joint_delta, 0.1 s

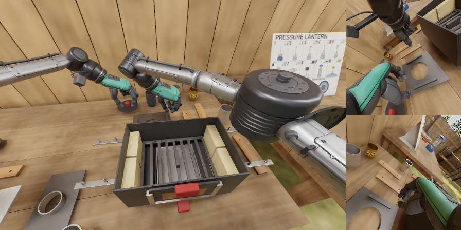R joints 112 -5 -94 52 67 -116 132, 631 -16 138, 0 -1 -100, 14 -99 1, 6, tips 15 36 124, 24 57 126, 7 57 125, -10 41 66, -22 39 60. L joints 116 38 -104 62 135 -62 -63, 677 165 131, 0 -5 -100, -25 97 -5, 30, tips 15 -24 125, 23 -69 126, 6 -69 125, -10 -40 66, -21 -39 60. Torso joints 98. Base. Head -3 23. Camera 241 -5 465, 73 -5 -68, -5 -100 2

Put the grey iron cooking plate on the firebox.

R501500501501500499501500t500500500i501501500m500500500r500500500l500500500 L456424516400498465429499t500499500i500500500m500500500r500500500l500500500 B500500500
